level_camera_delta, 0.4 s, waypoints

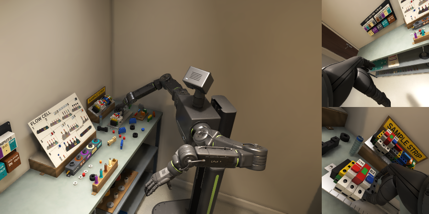R -237 1136 1822, -2 100 -1, -93 -2 38, 26, tips 11 13 104, 13 64 105, 6 37 52, -9 36 47, -18 36 43. L 61 842 798, 0 100 0, 98 0 21, 81, tips 13 10 103, 18 -89 104, 3 -90 105, -11 -90 102, -24 -88 86. Base. Camera 1193, 4 49 87, 100 -8 0

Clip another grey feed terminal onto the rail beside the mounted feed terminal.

R500500501500500499508t500493499i499508500m500500502r500499501l500499501 L499500500 B500500500
